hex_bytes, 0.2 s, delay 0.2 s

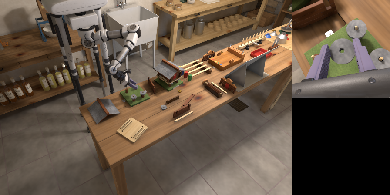R -82 944 1116, 70 71 10, 16 -1 -99, 39. Base. Camera 1873, 0 69 72, 100 0 0

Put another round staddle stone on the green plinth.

7AE7197BA8567F87A6B88800800800
